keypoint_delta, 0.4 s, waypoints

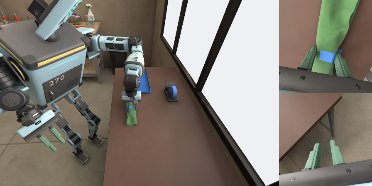R -292 478 248, 52 79 -31, -51 0 -86, 24. L -30 618 572, 0 100 1, -100 0 -5, 42. Base. Camera 634, 2 65 76, 100 -3 0

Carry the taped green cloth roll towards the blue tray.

R500500500500501500500500500 L500488500510500501490500500 B500500500
